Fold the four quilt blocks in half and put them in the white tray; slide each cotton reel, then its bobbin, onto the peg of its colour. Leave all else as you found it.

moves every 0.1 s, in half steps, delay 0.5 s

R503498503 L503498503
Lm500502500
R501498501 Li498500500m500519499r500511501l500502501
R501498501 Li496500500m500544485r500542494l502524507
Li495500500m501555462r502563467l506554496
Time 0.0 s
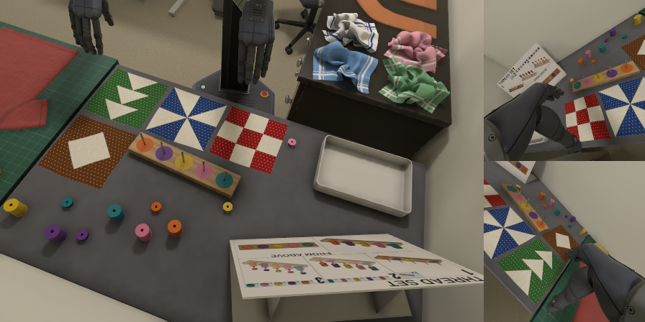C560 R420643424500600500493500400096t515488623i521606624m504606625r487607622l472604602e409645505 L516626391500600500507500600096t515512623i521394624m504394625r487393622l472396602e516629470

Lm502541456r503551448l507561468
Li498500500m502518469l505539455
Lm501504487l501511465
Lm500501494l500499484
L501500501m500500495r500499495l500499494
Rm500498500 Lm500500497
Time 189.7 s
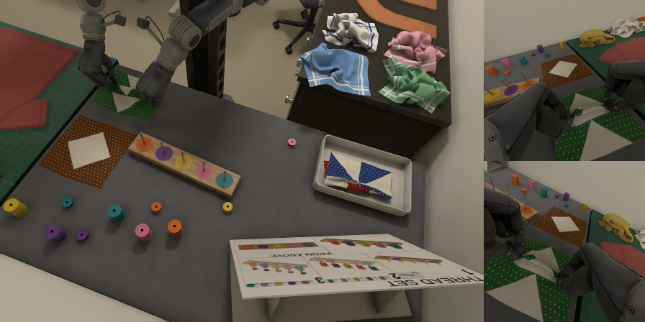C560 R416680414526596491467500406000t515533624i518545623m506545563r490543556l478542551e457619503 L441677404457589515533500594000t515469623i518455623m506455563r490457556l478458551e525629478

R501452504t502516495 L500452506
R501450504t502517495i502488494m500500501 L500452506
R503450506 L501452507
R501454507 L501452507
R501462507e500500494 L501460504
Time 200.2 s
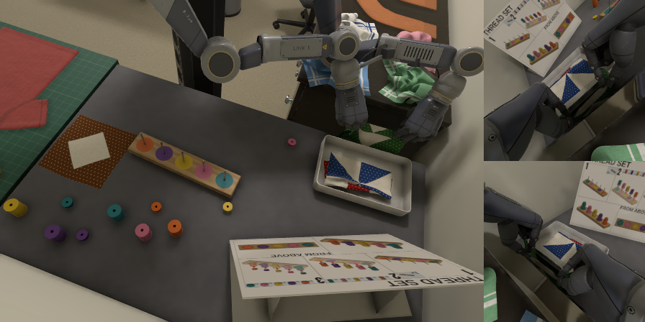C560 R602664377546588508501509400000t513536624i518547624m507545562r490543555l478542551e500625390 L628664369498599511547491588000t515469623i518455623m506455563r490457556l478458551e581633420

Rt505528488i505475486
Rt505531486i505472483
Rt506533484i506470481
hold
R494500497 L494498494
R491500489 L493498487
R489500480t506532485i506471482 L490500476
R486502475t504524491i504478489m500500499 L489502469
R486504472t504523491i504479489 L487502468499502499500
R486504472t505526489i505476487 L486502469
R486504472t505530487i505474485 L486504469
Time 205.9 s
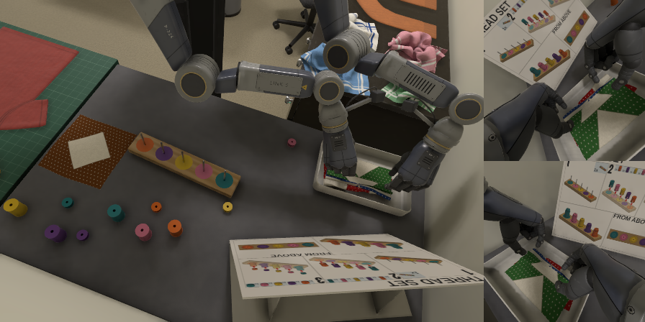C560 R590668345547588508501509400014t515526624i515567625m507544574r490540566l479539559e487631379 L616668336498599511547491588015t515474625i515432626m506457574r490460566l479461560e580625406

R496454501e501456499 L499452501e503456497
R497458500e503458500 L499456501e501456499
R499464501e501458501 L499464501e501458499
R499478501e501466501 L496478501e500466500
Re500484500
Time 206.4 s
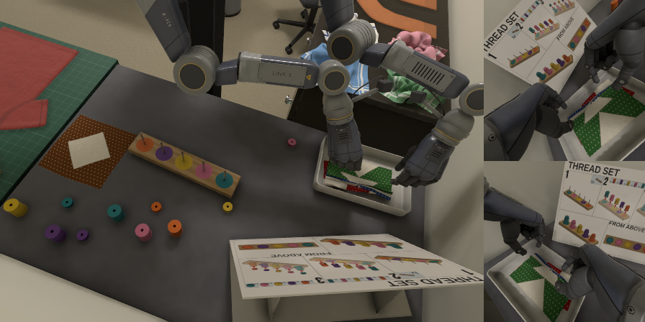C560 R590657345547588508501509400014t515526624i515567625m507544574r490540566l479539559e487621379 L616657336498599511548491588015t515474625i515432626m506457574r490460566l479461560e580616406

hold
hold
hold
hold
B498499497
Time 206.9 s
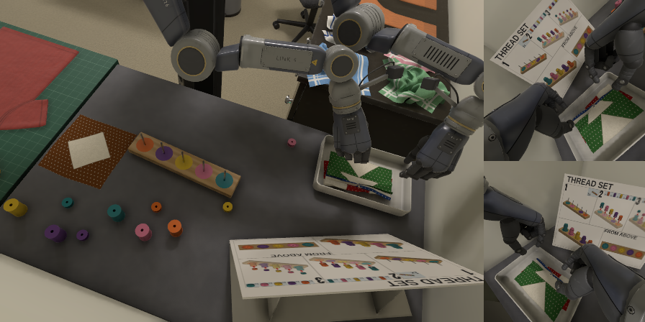C560 R590650345547588508501509400014t515526624i515567625m507544574r490540566l479539559e487613379 L616650336498599511547491588015t515474625i515432626m506457574r490460566l479461560e580607406

B494498488
B488496475
B482495463
B476493453
R493496504 B471492444
B467491436
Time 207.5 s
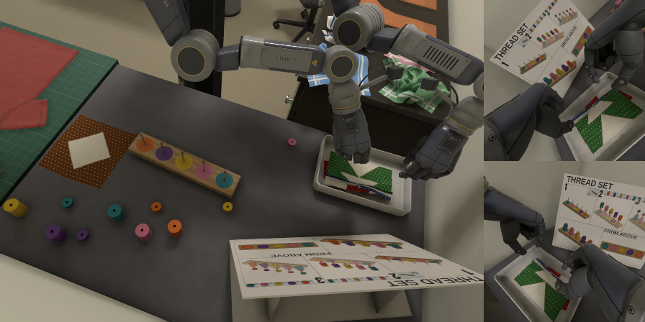C560 R590650345547588508501509400014t515526624i515567625m507544574r490540566l479539559e487613379 L616650336498599511548491587015t515474625i515432626m506457574r490460566l479461560e580607406

B465491430
L500498503 B463490425
B462490423
B461490423
B462490426
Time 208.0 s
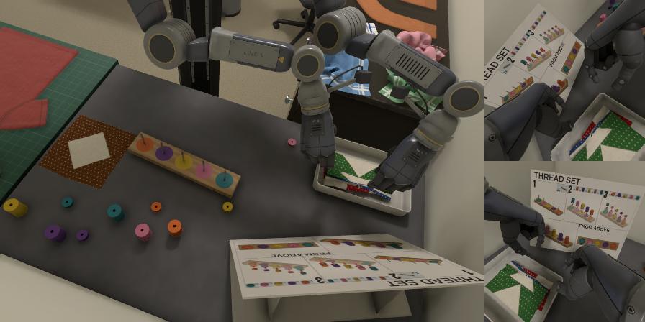C560 R567650340548588501486509401014t515526624i515567625m507544574r490540566l479539559e470613389 L591650327500599511560491579015t515474625i515432626m506457574r490460566l479461560e566608402

B464491430
B468492435
B472492442
B476493452
B481495463
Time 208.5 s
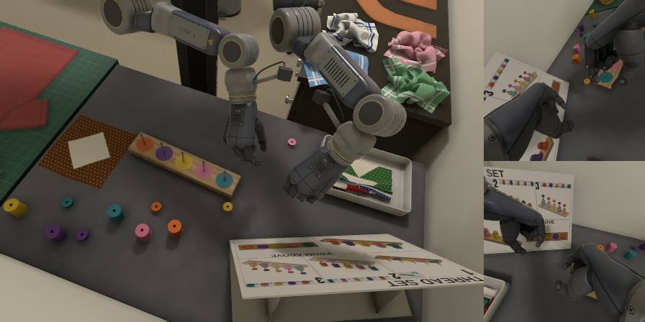C560 R518650341546588487457509410014t515526624i515567625m507544574r490540566l479539559e438613420 L537650321503599511582491557015t515474625i515432626m506457574r490460566l479461560e533607400

B487496474
B494498486
hold
hold
hold
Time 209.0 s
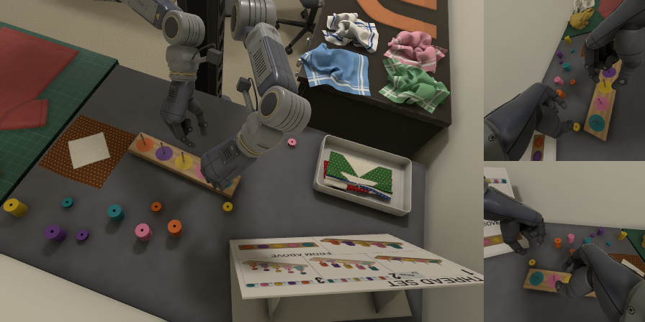C560 R487650350543588477440509421014t515526624i515567625m507544574r490540566l479539559e427613440 L502650327506599510591491539015t515474625i515432626m506457574r490460566l479461560e516607404

hold
hold
hold
hold
hold
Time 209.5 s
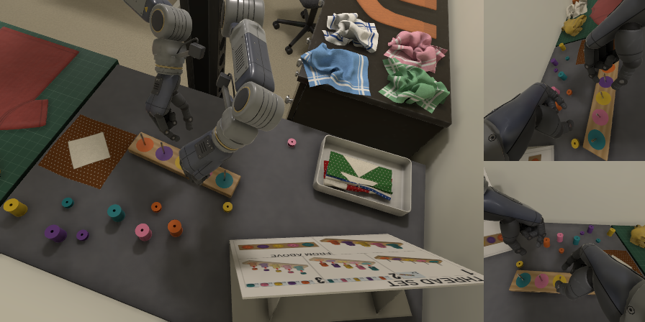C560 R480650353541588475436509424014t515526624i515567625m507544574r490540566l479539559e424613446 L493650329506599510593491535015t515474625i515432626m506457574r490460566l479461560e512607405

hold
hold
R476498507501498501500t500491500i500509500 L484498510501494501500t500508500i500493500
R449498512501494504500t500483500i500517500 L469498517503490503500t500509500i500491500
R424500515501490504500t500480500i500520500 L453498521504484504500
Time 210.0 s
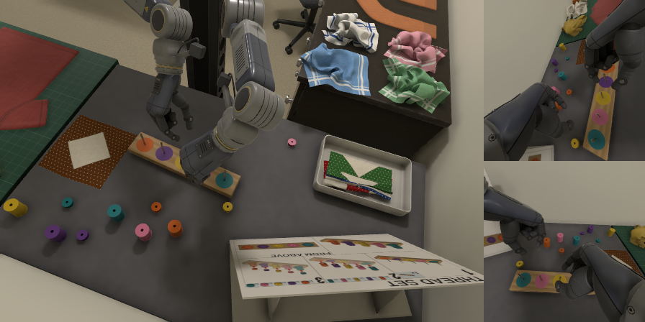C560 R479650353541588475436509424014t515526624i515567625m507544574r490540566l479539559e424613446 L493650329506599510593491535015t515474625i515432626m506457574r490460566l479461560e512607405

R411500516501488507500 L442498524506480506500
R405500516503488508500 L439498524507476507500
R408502516504490510500 L442500524507476507500
R411504513504490510500t500499500 L444500526506476506500
R414504513504488513500 L444500526504476507500
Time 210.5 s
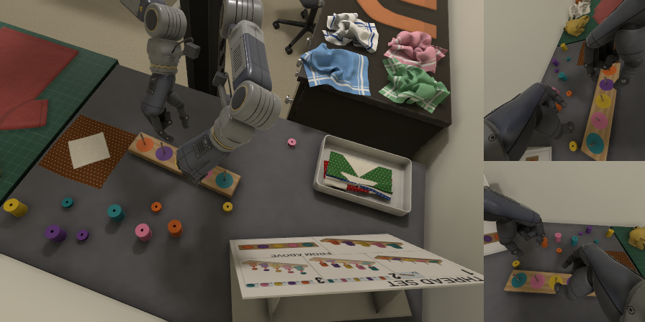C560 R473650354540589477438508422031t515515624i515579625m507544574r490540566l479539559e418617449 L489650331504599512592492539026t515481625i515425626m506457574r490460566l479461560e509610408

R415504512504488513500 L445500524504476507500
R417506513504488513500e468504516 L445502524504474507500
R419508510504490513500e468502513 L445502524504474507500
R422510510504490516500 L448502524503474508500
R424518509504488516500 L448502524503474508500
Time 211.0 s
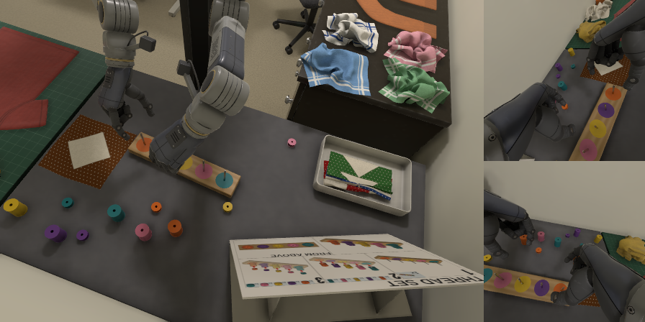C560 R450651358535592483445506417047t515505624i515589625m507544574r490540566l479539559e409621457 L475650336496598517582494556028t515483625i515423626m506457574r490460566l479461560e504615415

R427526509504488516500 L449506523503474508500
R428540507506490517500 L449510523503472508500
R429552506506490520500 L449512523501472507500
R434560505504490521500 L452514523500472508500
R438564506506490520500 L453514521500472508500
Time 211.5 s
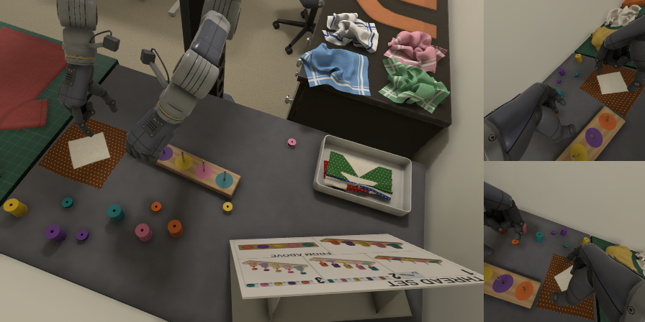C560 R427653361525596491453503412047t515504624i515589625m507544574r490540566l479539559e401623462 L459651343485597518567496574028t515483625i515423626m506457574r490460566l479461560e499621424

R453554505504492516500 L463512517501476507500
R467536502501496513500 L476508513500484506500
R484518502 L489504509500492503500
hold
R501500504500500500500
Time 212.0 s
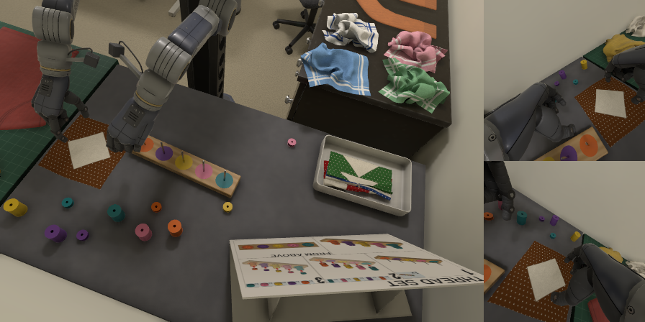C560 R407666362509600498463501407047t515505624i515589625m507544574r490540566l479539559e397624466 L445654348473595515546499589028t515483625i515423626m506457574r490460566l479461560e497625434

hold
R501498501
L501498501
L503498500
hold
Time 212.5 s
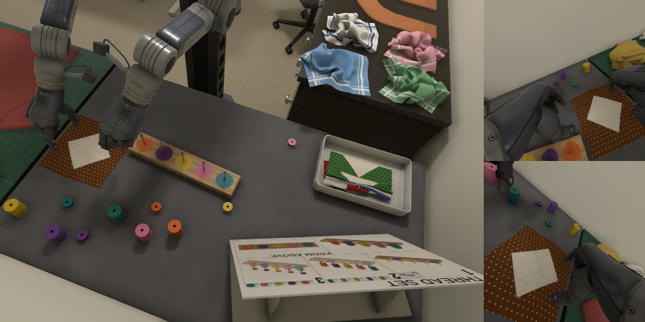C560 R399675363500600500466500406047t515505624i515589625m507544574r490540566l479539559e396624466 L439656351468594512534500594028t515483625i515423626m506457574r490460566l479461560e496627438

L503500500
hold
hold
hold
R500510503
R500524503
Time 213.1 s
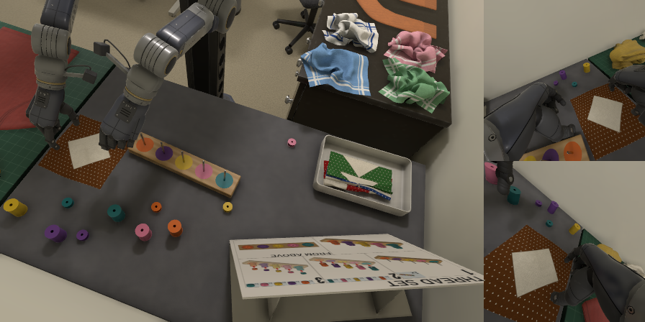C560 R399675363500600500466500406047t515505624i515589625m507544574r490540566l479539559e396624466 L439656350468594512534500594028t515483625i515423626m506457574r490460566l479461560e496627438

R500528503
R500526503
R501520501
R501514501
R500508500
R500506503
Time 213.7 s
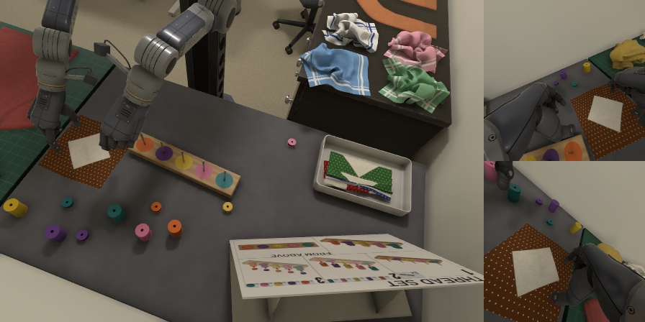C560 R399677363500600500466500406047t515505624i515589625m507544574r490540566l479539559e397624466 L439656350468594512534500594028t515483625i515423626m506457574r490460566l479461560e496627438

R501502501
hold
hold
Rt500505500i500495500
hold
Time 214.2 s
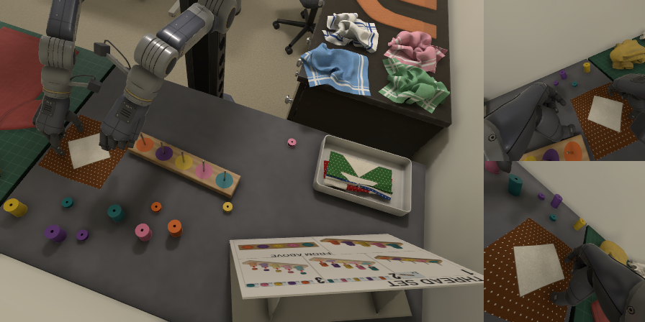C560 R399683363500600500466500406047t515505624i515589625m507544574r490540566l479539559e397624466 L439656350468594512534500594028t515483625i515423626m506457574r490460566l479461560e496627438

R500500503i500495500
Rt500505500i500495500
Ri500495500
Rt500504500i500494500
Rt500504500
Rt500504500i500495500
Rt500504500i500495500
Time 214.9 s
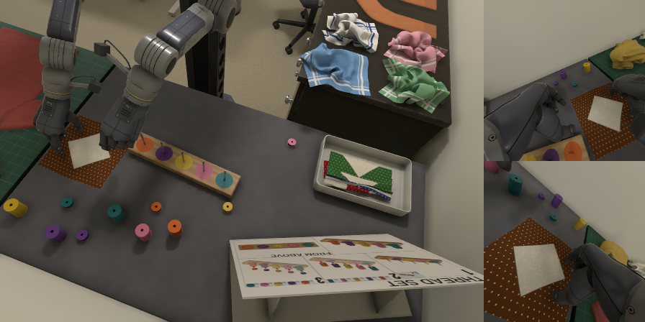C560 R399683363500600500466500406042t515508624i515586625m507544574r490540566l479539559e397624466 L439656350468594512534500594028t515483625i515423626m506457574r490460566l479461560e496627438

Rt500504500
Rt500504500i501495500
Rt500504500i501495500
Ri501495500
Rt500504500i500495500
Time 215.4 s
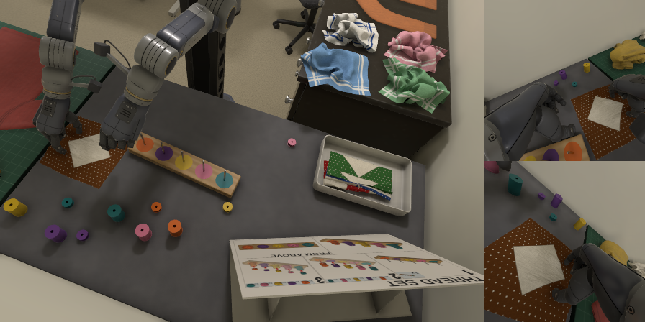C560 R399683363500600500466500406036t515511624i514581625m507544574r490540566l479539559e397624466 L439656350468594512534500594028t515483625i515423626m506457574r490460566l479461560e496627438

Rt500504500i500495500
Rt500505500i500495500
Ri500494500
Rt500505500
Rt500505500i500493500
Rt500505500i500493500
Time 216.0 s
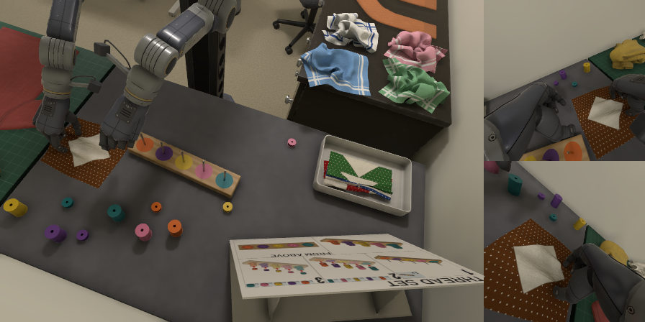C560 R399683363500600500466500406030t515516624i515577625m507544574r490540566l479539559e397624466 L439656350468594512534500594028t515483625i515423626m506457574r490460566l479461560e496627438

Rt501505500i501492500
Rt500505500i501491499
R501504504t500505500i501491499
Rt500505500i501491499
Rt500506500
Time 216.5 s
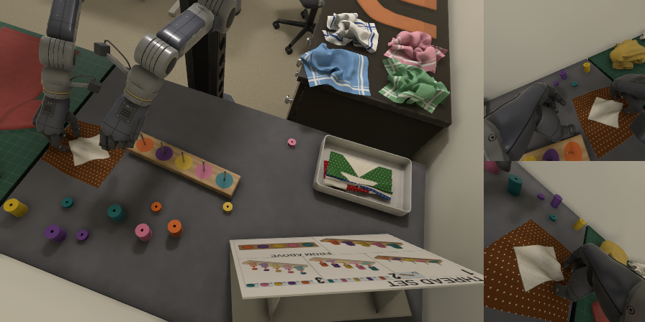C560 R399683363500600500466500406021t515522625i514572626m507544574r490540566l479539559e397624466 L439656350468594512534500594028t515483625i515423626m506457574r490460566l479461560e496627438

Rt500506500i500495500
Rt500506499i500496500
Rt500508499i500495500
Rt501504499i501495500
Ri501495500
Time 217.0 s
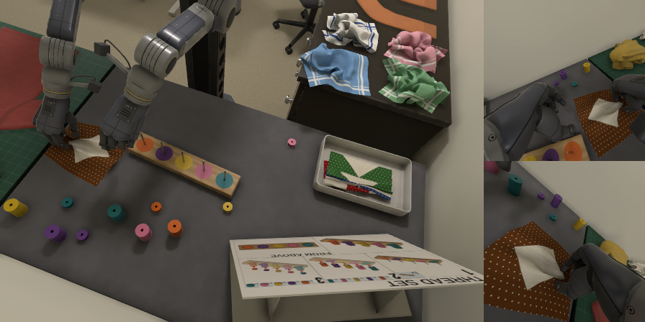C560 R399683363500600500466500406011t515527625i515562625m507544574r490540566l479539559e397624466 L439656350468594512534500594028t515483625i515423626m506457574r490460566l479461560e496627438

Ri501495500
Rt500503499i500494499
Ri501494499
Rt500507498i501494498
Rt502519494i503484493m500500498r500500498l500500498
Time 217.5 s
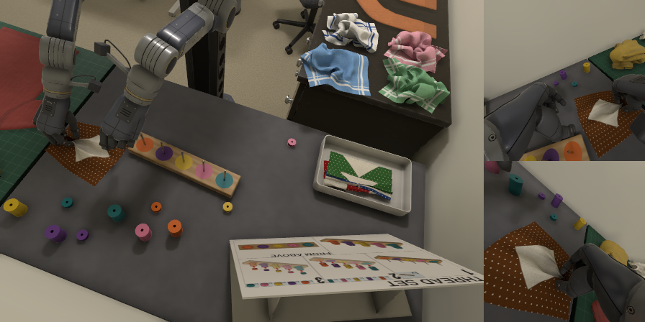C560 R399683363500600501466501406006t515529625i516555626m507544574r490540566l479539559e397624466 L439656350468594512534500594028t515483625i515423626m506457574r490460566l479461560e496627438

Rt503531488i505475486m500500497r500500497
Rt504534486i506474484m500500497l501500497
Rt504535485m500500497r500500497
Ri506475484m500500497r500500497l501501498
Rt508529487i505478485m500500497l501501498
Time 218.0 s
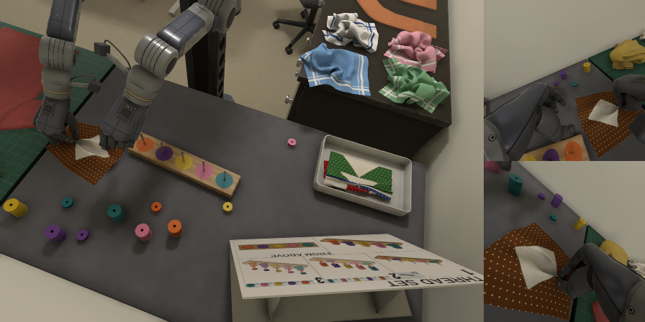C560 R399683363500600500466501406000t515531624i518545624m507544574r490540566l479539559e397624466 L439656350468594512534500594028t515483625i515423626m506457574r490460566l479461560e496627438

Rt508517492i503488491m500500497r500500497l500500498
Rt508516493m500500497l500500498
Rm500500497r500501497l500500498
Rm500500497l500501498
Rr499501498l500501498
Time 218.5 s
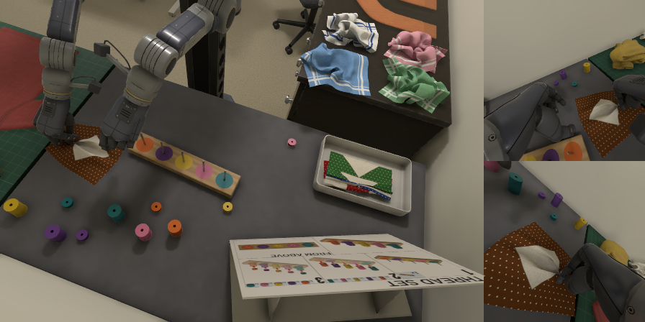C560 R399684363500600501466501406000t510550618i520531617m507544569r490540561l479540555e397624466 L439656350468594512534500594028t515483625i515423626m506457574r490460566l479461560e496627438

Rm500501498r499501499
Rr499501499l500501499
Rr500502499
hold
hold
hold
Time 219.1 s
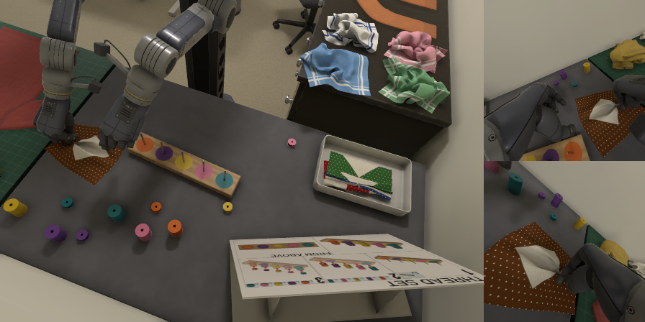C560 R399683363500600500466500406000t510551618i520531617m507544563r490541557l479541552e397624466 L439656350468594512534500594028t515483625i515423626m506457574r490460566l479461560e496627438

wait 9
R500496503t508512494i502492494m500500501r500500501
R501494504t507500501i499507503m500499505r500498503l501498502
Rt505486505i496523508m500499509r500499505l500499504
Rt504481506i496526508m500501508r500498505l500498505
R501498501i497523507m500500506r500499504
Ri496524507m500499504r500500502l500500502
Rt506492502r500500502l501500502
Ri498509501r500500502
Rr500500502l500500502
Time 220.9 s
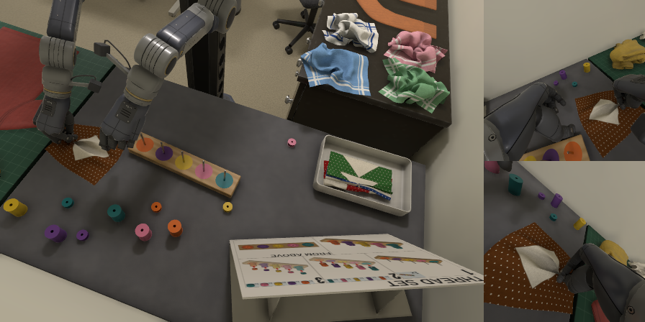C560 R399683363500600500466500406000t509549619i520535618m507544568r490541559l479540553e397624466 L439656350468594512534500594028t515483625i515423626m506457574r490460566l479461560e496627438

Ri500501500r500500502l500500502
Ri500499500
hold
hold
R500500503492500503500
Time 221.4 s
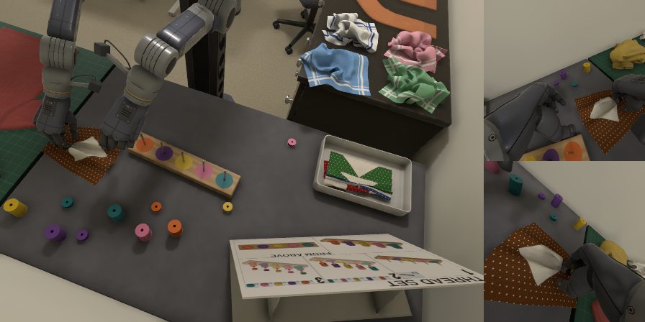C560 R399683363500600500466500406006t515532624i515562625m507543575r490541564l479539558e397624466 L439656350468594512534500594028t515483625i515423626m506457574r490460566l479461560e496627438

R500500506484500504500
R501500510483500506500
R503500508482500507500
R504502513484500507500
R506502517487500504500t500498501
R510502521492500503500
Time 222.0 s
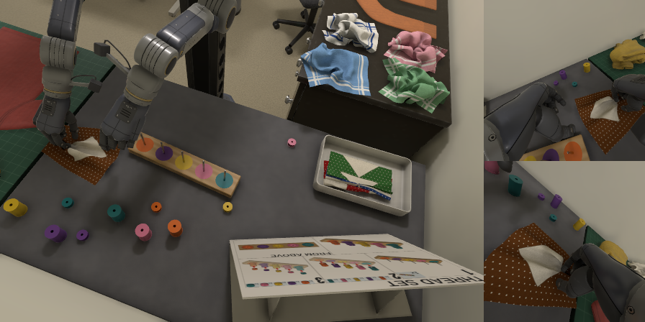C560 R399683363499600498466498406007t515531624i515563625m507543575r490541565l478539560e398625467 L439656350468594512534500594028t515483625i515423626m506457574r490460566l479461560e496627438

R510502524494500503500t499496501
R511502525t499494501
R511502525
R510502524500500500500t500494501
R509502520t500494502
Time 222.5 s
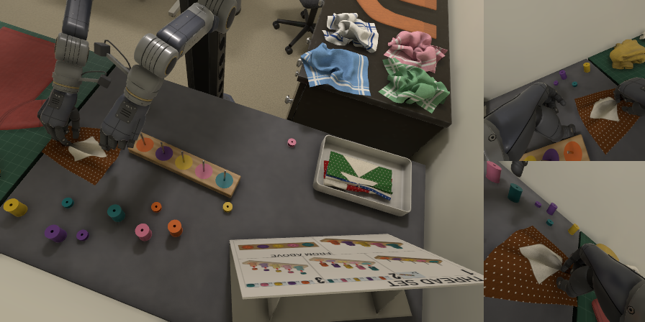C560 R399682365494598483467482407004t515534624i515563625m507543575r490541565l479539560e401629476 L439656350468594512534500594028t515483625i515423626m506457574r490460566l479461560e496627438

R507502516t500494502
R506504514t500494502
Rt500494501
Rt500493501
Rt500492501
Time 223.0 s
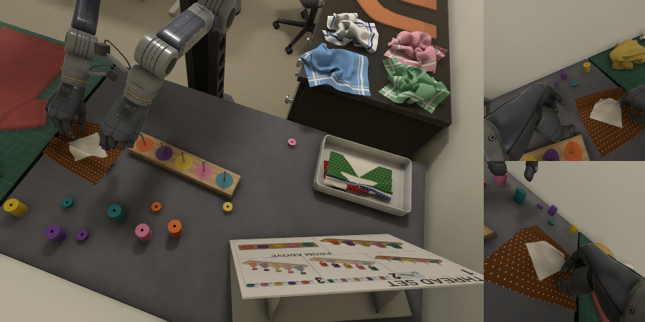C560 R402682370493598480467479408005t515533624i515563625m507543575r490541565l479539560e404631483 L439656350468594512534500594028t515483625i515423626m506457574r490460566l479461560e496627438

Rt500492501
R503504506t500491501
R504502510
R504502516
R504504521
R504504524
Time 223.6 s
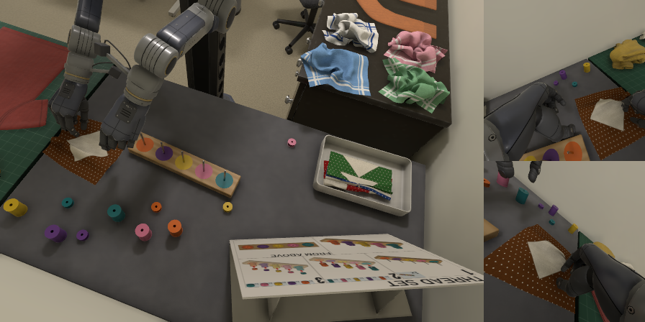C560 R403682372493598480467479408005t515533624i515563625m507543575r490541565l479539560e405631485 L439656350468594512534500594028t515483625i515423626m506457574r490460566l479461560e496627438

R506504525
R504504524
R504504518t499495502
R503504511
R501504507
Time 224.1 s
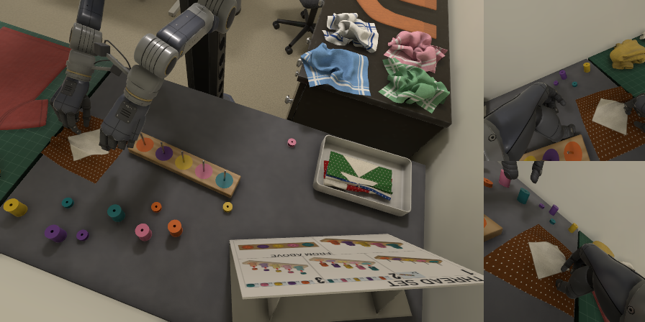C560 R404682375493598480467479408008t515530624i515563625m507543575r490541565l479539560e406632487 L439656350468594512534500594028t515483625i515423626m506457574r490460566l479461560e496627438

Rt499494501
hold
hold
R500496503503502500500t499485500i500508500
R497488500506502497500t499474499i500516500
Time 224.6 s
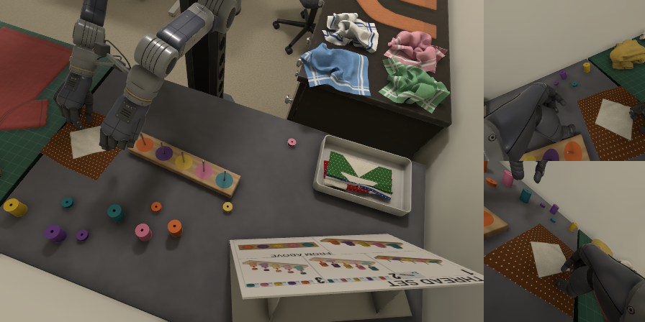C560 R404682378493598480467479408007t515531625i515563625m507543575r490541565l479539560e409632492 L439656350468594512534500594028t515483625i515423626m506457574r490460566l479461560e496627438

R496480493508504497500t500465497i500523500
R493476487511506497500t500483499
R493482482513506496500t500497500e470490456
R487488479511504494500t500506501e467488454
R484490476513506496500t500505500
R486492475514506494500
R489494477511504494500
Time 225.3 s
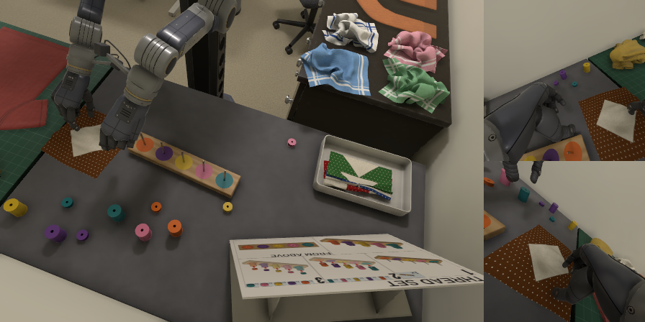C560 R404680378494598484465483408038t515507624i515578626m507543575r490541565l479539560e407632489 L439656350468594512534500594028t515483625i515423626m506457574r490460566l479461560e496627438

R491496483507502496500
R497498492504502499500
R500498500
hold
hold
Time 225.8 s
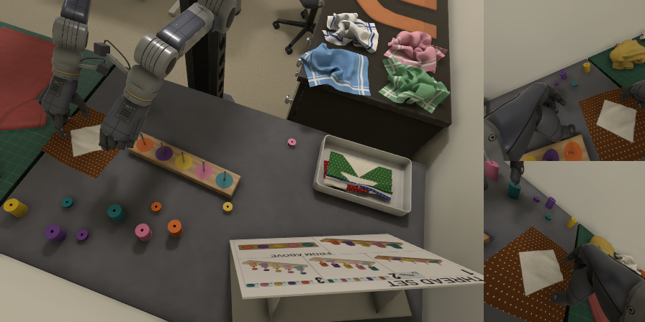C560 R401677372498600496460496409045t515505624i515587625m507543575r490541565l479539560e400629477 L439656350468594512534500594028t515483625i515423626m506457574r490460566l479461560e496627438

R499500504t500505500i500496500
R497502506500498500500t500513500i500488500
R496506507i500488500
R494508509500498500500t500501500i500499500
R494508509t501508499i501492499m500500498r500500499l500500499
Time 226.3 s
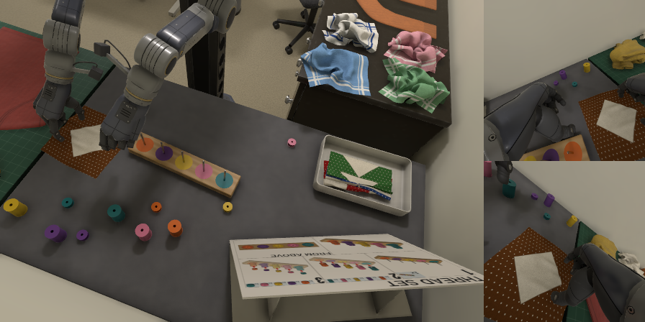C560 R399676370500600500458500409044t515506624i515587625m507543575r490541565l479539560e398627472 L439656350468594512534500594028t515483625i515423626m506457574r490460566l479461560e496627438

R496508507t500500501i500496500m499500500r500499501l501500500
R497508506t500503500
R499510504t500503500i500497500r500500501
R499510504t501516497i501485497m500500498r500501498l500500498
R501510504t500503500i500497500m500501500r500500499l499500500
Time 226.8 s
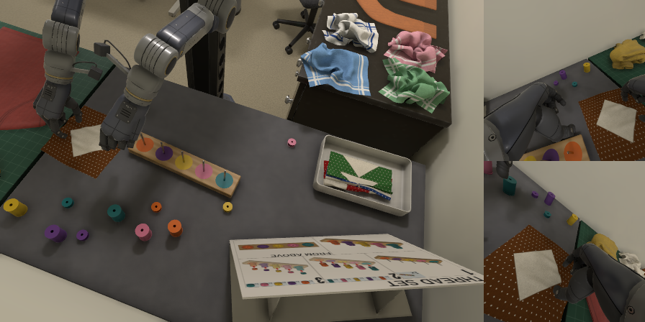C560 R398678371500600500459500409028t515516624i515577626m507543575r490541565l479539560e399627474 L439656350468594512534500594028t515483625i515423626m506457574r490460566l479461560e496627438

R501510504t500497501i499505501r499500500l500500501
R500510503500498500500r500500501l500500501
R500508503r500500501
R501506501t500499500
hold
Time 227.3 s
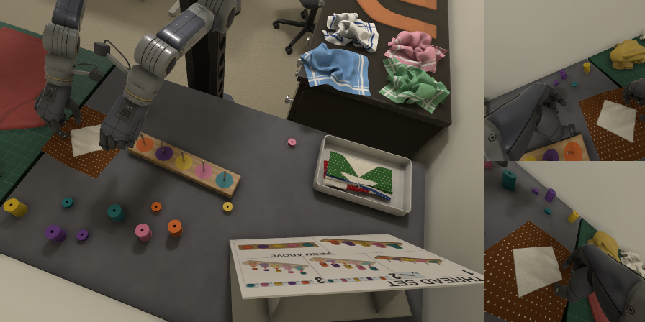C560 R398680372500600500460500408017t515523624i516568625m506543574r490540566l479539559e399628475 L439656350468594512534500594028t515483625i515423626m506457574r490460566l479461560e496627438

Ri500501500
hold
hold
Rt500509500i500491500
Rt500507499i500494499
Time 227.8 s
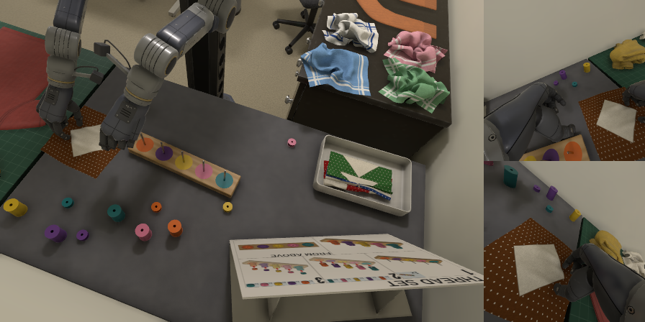C560 R397683372500600500460500408022t515521625i515572626m506544574r490540566l479539560e399628475 L439656350468594512534500594028t515483625i515423626m506457574r490460566l479461560e496627438

Rt502520495i503481495m500500497r500500497l500500498
Rt503529489i505470488l501500497
Rt503531488i504472488m500500497r500500497
Rt502518493i503484493m500500497r500500497l501501497
Rt502518493m500500497r500500497
R500498503t502519492i503482492m500500497r500500497l500500498
